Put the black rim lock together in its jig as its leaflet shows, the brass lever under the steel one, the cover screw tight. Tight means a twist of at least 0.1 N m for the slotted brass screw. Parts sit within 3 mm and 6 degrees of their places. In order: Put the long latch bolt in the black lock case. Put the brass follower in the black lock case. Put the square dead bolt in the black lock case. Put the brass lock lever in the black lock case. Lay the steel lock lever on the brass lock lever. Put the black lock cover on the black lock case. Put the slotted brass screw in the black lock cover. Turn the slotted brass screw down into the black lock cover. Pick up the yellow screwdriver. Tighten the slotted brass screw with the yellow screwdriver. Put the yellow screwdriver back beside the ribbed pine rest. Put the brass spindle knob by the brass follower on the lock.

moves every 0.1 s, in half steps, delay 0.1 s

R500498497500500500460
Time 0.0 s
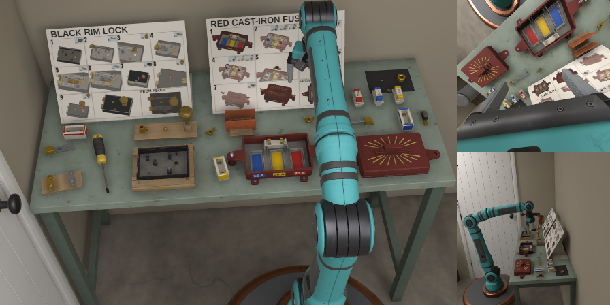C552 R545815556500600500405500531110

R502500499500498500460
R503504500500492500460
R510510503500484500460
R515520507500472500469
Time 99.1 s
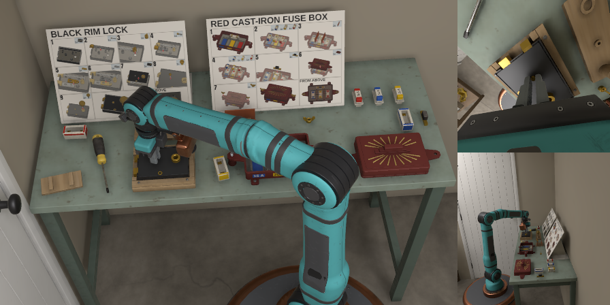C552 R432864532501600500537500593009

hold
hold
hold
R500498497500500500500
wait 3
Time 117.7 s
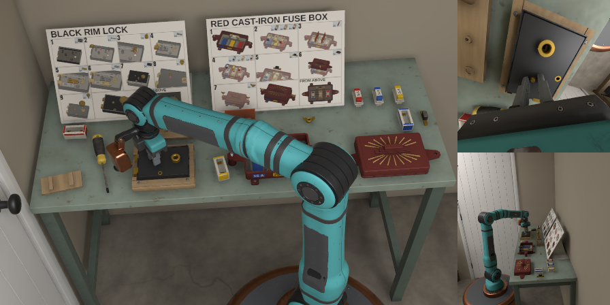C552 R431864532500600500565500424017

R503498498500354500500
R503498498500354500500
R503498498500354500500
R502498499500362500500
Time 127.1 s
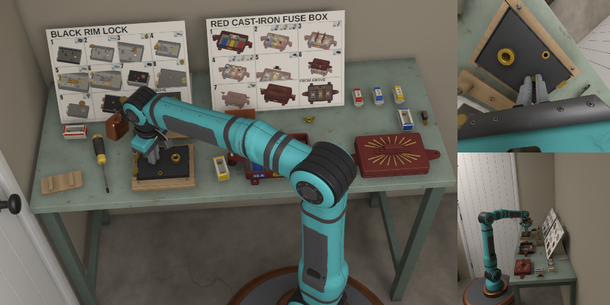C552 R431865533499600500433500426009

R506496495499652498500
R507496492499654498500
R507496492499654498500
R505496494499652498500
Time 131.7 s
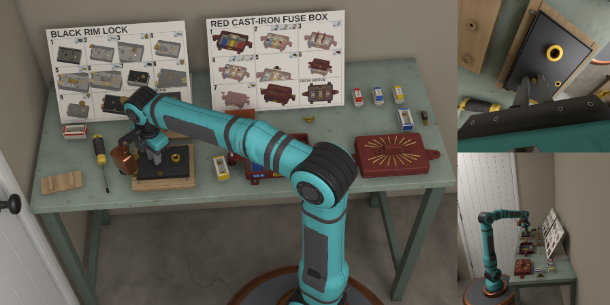C552 R431865533500600500585500447017

R500496497500350500500
R500496497500350500500
R502498499500364500500
R502498499500382500483
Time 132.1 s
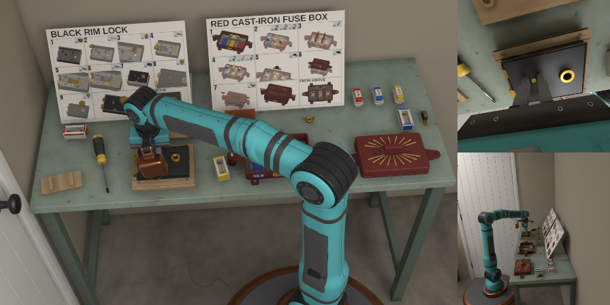C552 R431865533500600500597500525017

R502498499500418500500
hold
R503498498502480499500
hold
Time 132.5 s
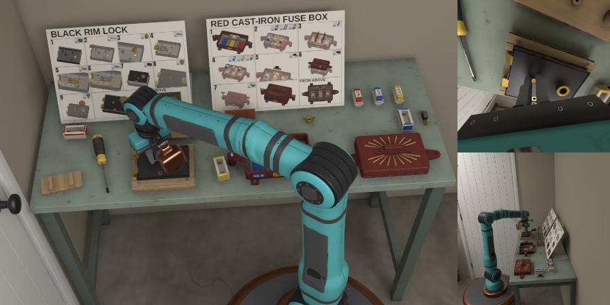C552 R431865533500600499582500557009

hold
hold
R503498498500504500500
R503498498500508500500
R503498498500516500500
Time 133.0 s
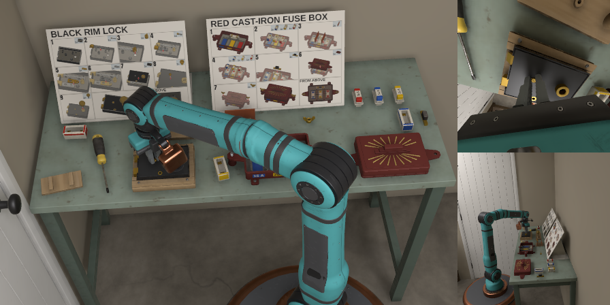C552 R431865533500600500582500558009

R503498498500522500500
R503498498500534500500
R503498498500548500500
R503498498499570498500
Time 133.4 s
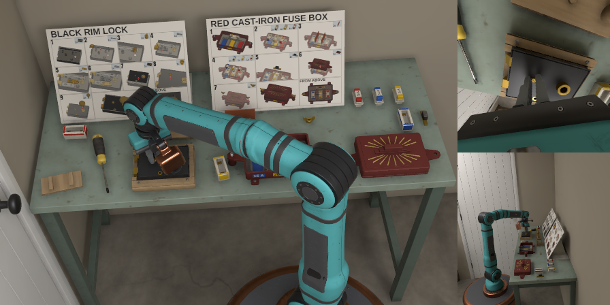C552 R431865533500600500588500547009

R503498498499592498500
R503498498499614498500
R503498498502632499500
R502498499502644499500
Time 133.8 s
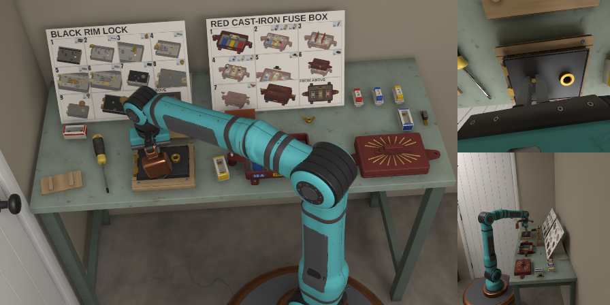C552 R431865533500600499600500499009

R502498499502644499500
R500498497500622500500
R500498497500592500500
R500498497500566500500
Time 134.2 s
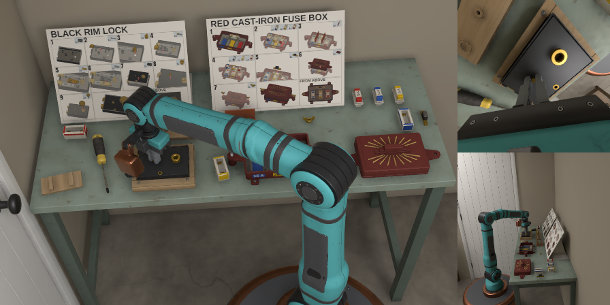C552 R432865533500600500574499432009

R502498499500554500500
R502498499500550500500
R502498499500554500500
R502498499500580500500
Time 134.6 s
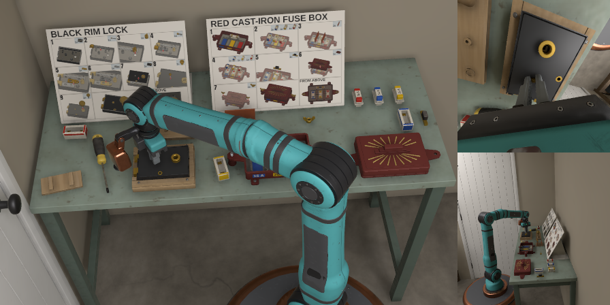C552 R432865533500600499549499413009

R500498497502610499500
R500498497502634499500
R502498499502644499500
R502498499503648500500
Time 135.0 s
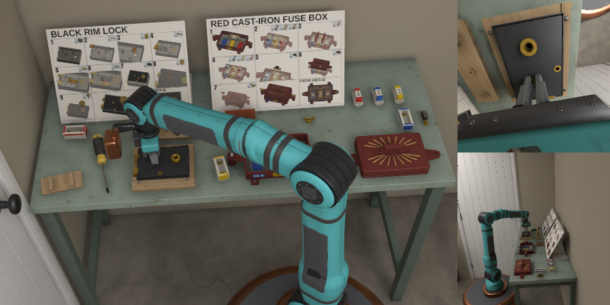C552 R432865533501600499493499400009

R500498500503644500500
R500498500503618500500
R500498500502588499500
R500498500502566499500
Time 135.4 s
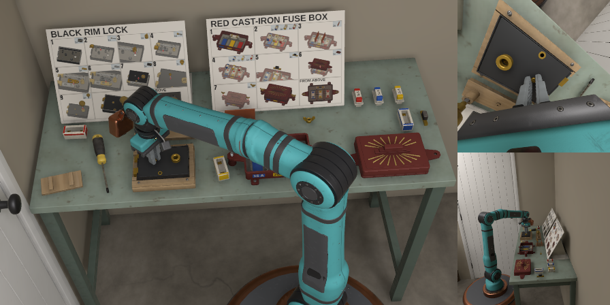C552 R431865532500600499427499431009

R500498500502554499500
R500498500503552500500
R502498499503554500500
R502498499503580500500
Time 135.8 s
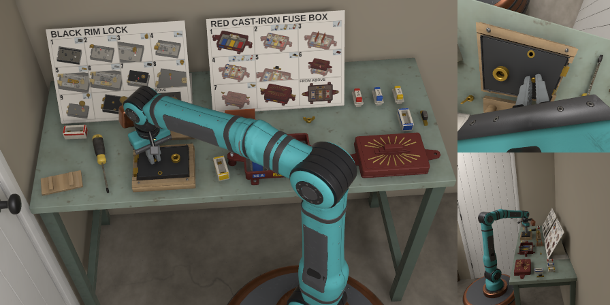C552 R431865532500600499411500454009

R502496499502608499500
R502496499502632499500
R500498497500488500500
hold
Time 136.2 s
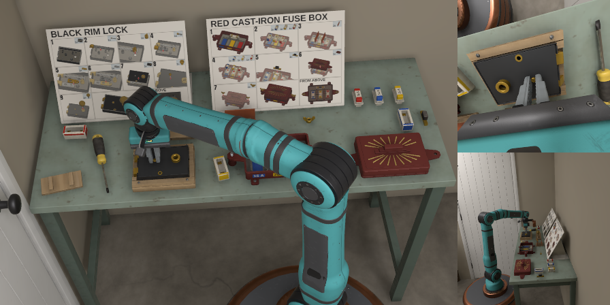C552 R431865533500600499401500512010

R502498496
hold
hold
R502498496500496500510
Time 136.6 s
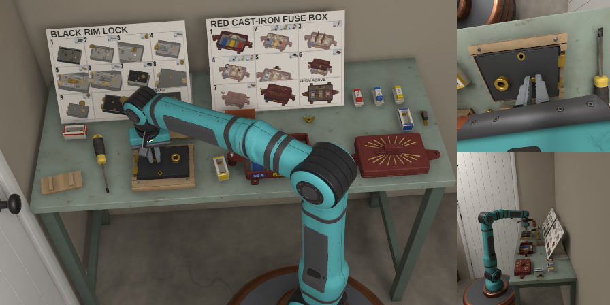C552 R431865533500600499402500481009

hold
hold
hold
R502496499
R502486499
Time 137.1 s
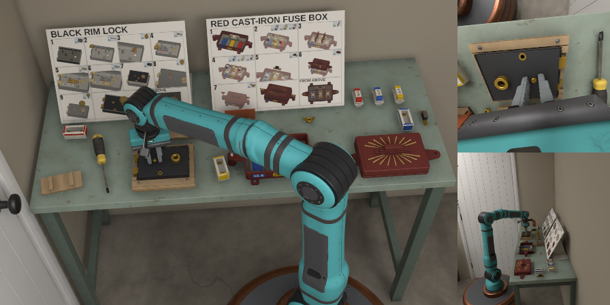C552 R431865532500600499402500480019

R499472498
R496458501501490502500
R491452502504478502500
R482462506507460502500
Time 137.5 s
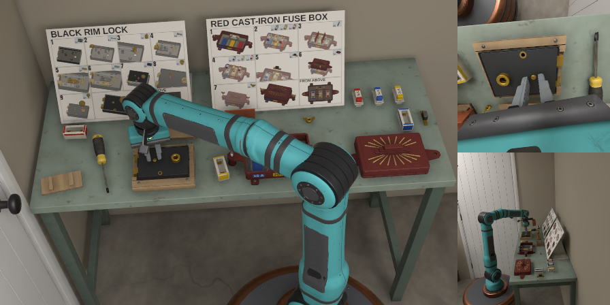C552 R431860533500600500403500476019

R472476509508444504524
R462490513509428506500
R456494515510418507500
R455496516512414509500
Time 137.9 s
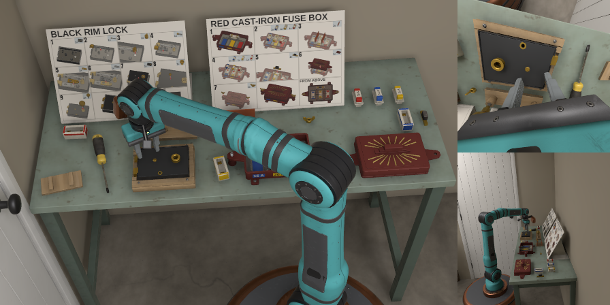C552 R426857535496600504417499444043

R453496514511412512500
R453496514509410513500
R452496513508410514500
R455496510507416512500
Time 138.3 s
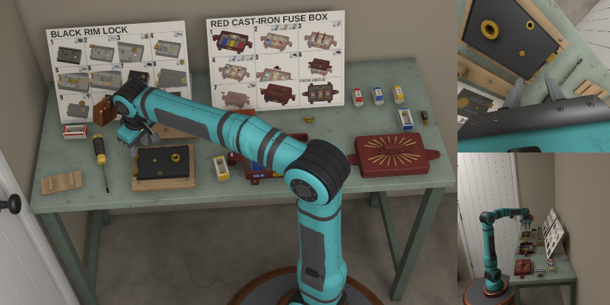C552 R419857537489599506448499415043

R457496509505420514500
R459498508502422513500
R459498508501420514500
R457496509501418514500
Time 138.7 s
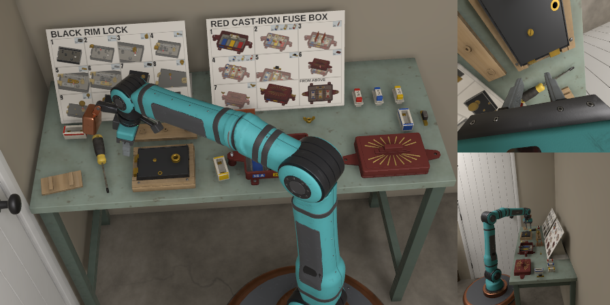C552 R411857539480598500496499400043

R456494508499414516500
R456496508496414515500
R458496506495414514500
R462496506494418512500
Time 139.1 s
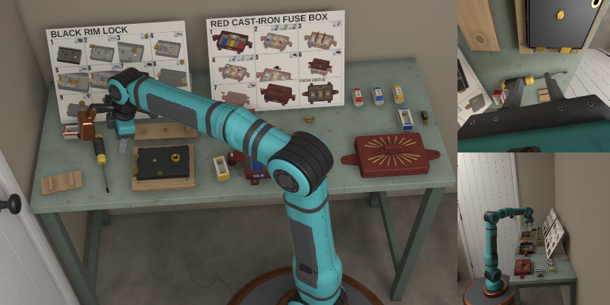C552 R405857541475596490536500407043

R464496504493422510500
R464496504492422509500
R464496504490418510500
R462496506489414508500
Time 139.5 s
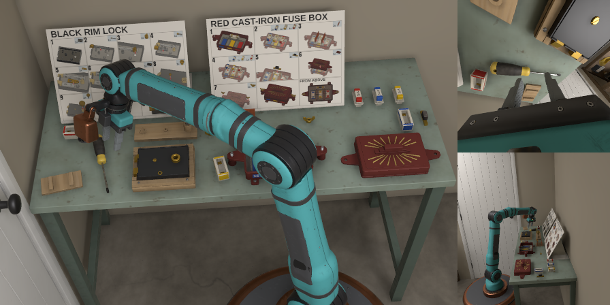C552 R398856542478594474576500435043

R463496507486412508500
R463496507486410505500
R466496508485410503500
R468496506487412502500
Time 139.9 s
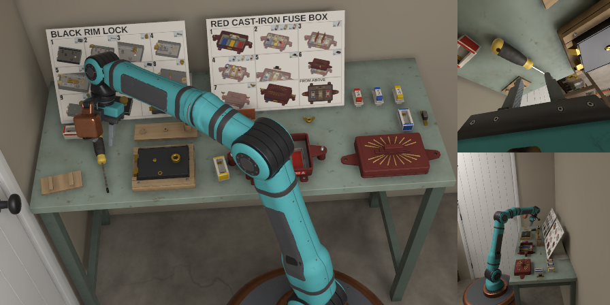C552 R392856544491591459598500479043

R470498507486418501500
R476510508487432499500
R482526506492448499500
R490538503494468499500
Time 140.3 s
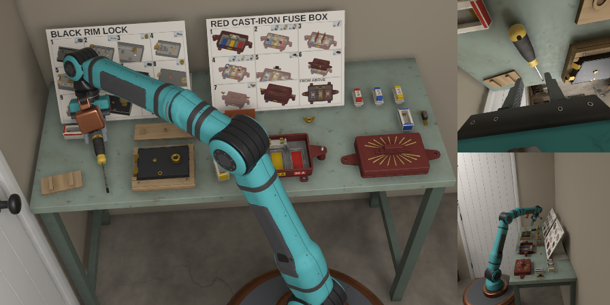C552 R388857545507588453599500516043

R494540499
R499528498
R502514499500498500500
hold
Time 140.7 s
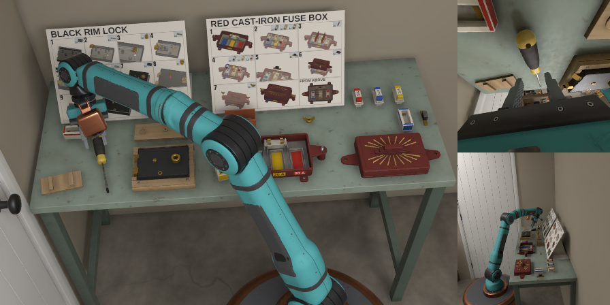C552 R387863546512587453597500526043

hold
hold
R501504502
R502512506500498500500
R503530508
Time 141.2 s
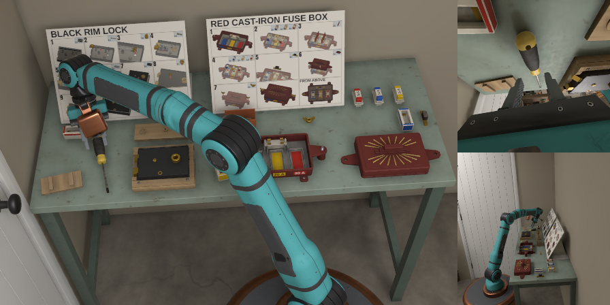C552 R387864546512587453597500526043

R502544506
R501550502500498500500
R500546500
R502536499
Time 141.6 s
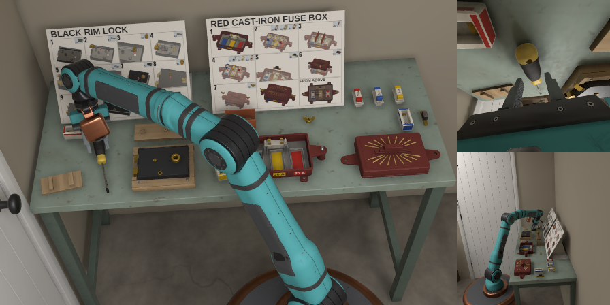C552 R387871547513587453596500527043

R503524498
hold
hold
hold
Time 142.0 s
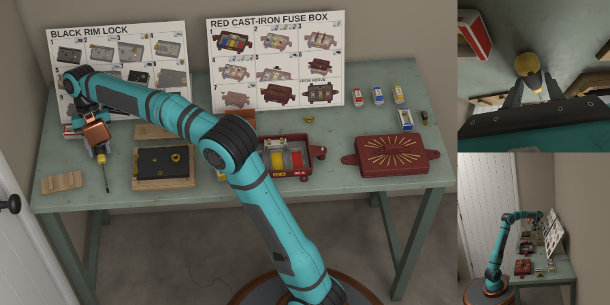C552 R387875547513587453596500527043

hold
R500498497500500500460
R500498497500500500460
R500498497500500500466
hold
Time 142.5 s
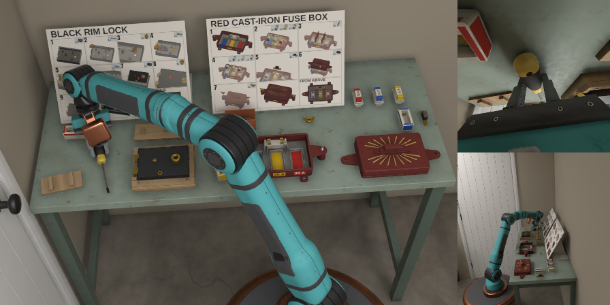C552 R387875547513587453596500527032

R500492497
R500484497
R502468499
R502450499
R502444499
R500450497
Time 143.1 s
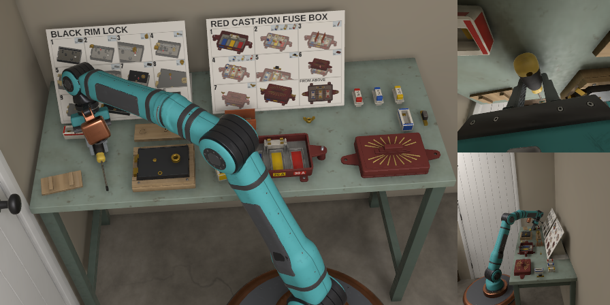C552 R387870547513587453596500527032

R500464497
R500478497
hold
hold
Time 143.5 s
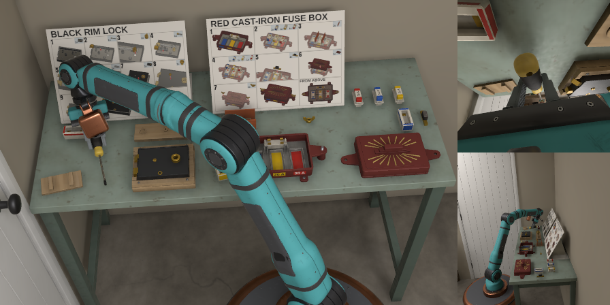C552 R387865547513587453596500527032

hold
hold
R502484499
R503472498500504497500
R508462497501514494500
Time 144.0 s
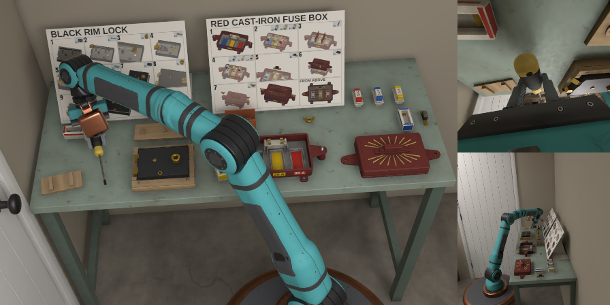C552 R387864547513587453596500527032

R511462495503528490500
R518464491504544482500
R525466489503558478500
R531468487501570472500
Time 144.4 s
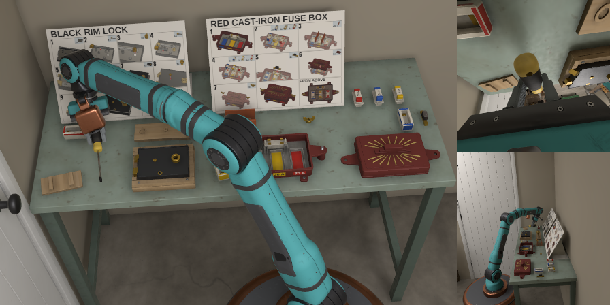C552 R389859547511587452599494512032

R533466488500578470500
R535468487496582468500
R535466487495584466500
R535466487494584465500
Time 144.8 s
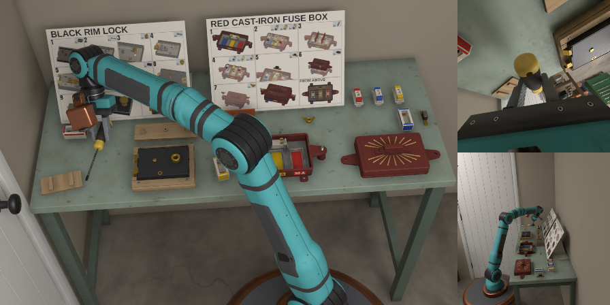C552 R394854545505585448593477470032

R533466488492584466500
R533464488491582464500
R532466486490580465500
R532468486490574465500
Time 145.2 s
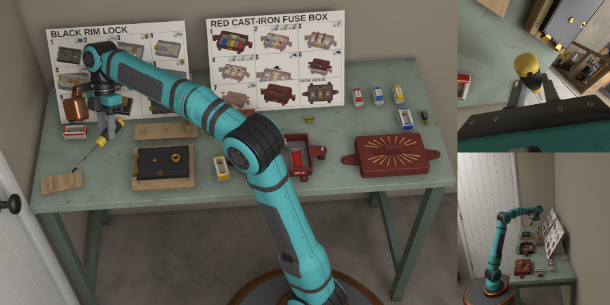C552 R398850544497583445569461438032

R531470487488570467500
R531470487485568466500
R529468489484570465500
R531468487483572463500
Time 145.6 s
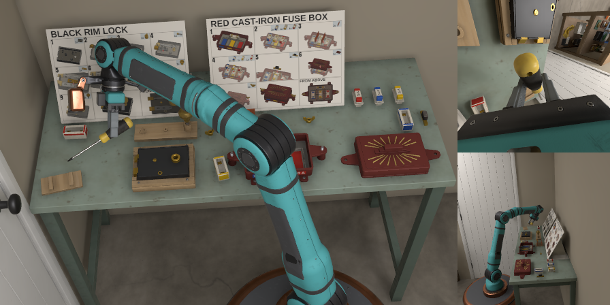C552 R404845542489580441526445420032

R532468489483572463500
R532468486481572464500
R531468487480572463500
R531468487478570464500
